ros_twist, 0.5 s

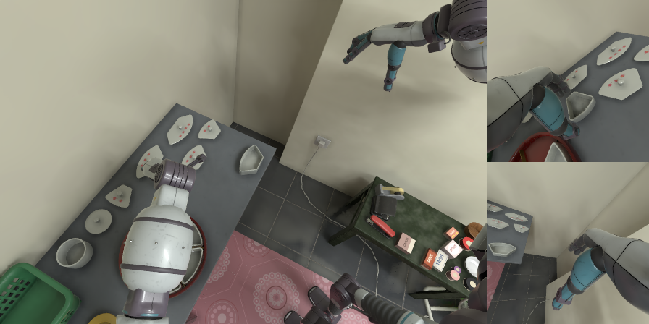R 597 -327 408, 0 0 -100, 100 0 0, 119, tips 21 -14 152, 30 130 154, 6 130 155. L 808 284 84, -1 -2 -100, -97 -26 2, 85, tips 21 -5 153, 34 -111 155, 9 -111 155. Base. Camera 396 352 898, 34 -35 -87, -64 -77 7

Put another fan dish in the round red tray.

right_twist: {linear: {x: 0.000, y: 0.000, z: 0.000}, angular: {x: 0.00, y: 0.00, z: 0.00}}
right_gripper: {position: 0.119}
right_thumb: {thumb_x: 0.000, thumb_y: 0.000, thumb_z: 0.000}
right_index: {index_x: 0.000, index_y: 0.000, index_z: 0.000}
right_middle: {middle_x: 0.000, middle_y: 0.000, middle_z: 0.000}
left_twist: {linear: {x: 0.044, y: -0.015, z: -0.023}, angular: {x: 0.01, y: 0.01, z: 0.50}}
left_gripper: {position: 0.085}
left_thumb: {thumb_x: 0.000, thumb_y: 0.000, thumb_z: 0.000}
left_index: {index_x: 0.000, index_y: 0.000, index_z: 0.000}
left_middle: {middle_x: 0.000, middle_y: 0.000, middle_z: 0.000}
cmd_vel: {linear: {x: 0.000, y: 0.000}, angular: {z: 0.000}}
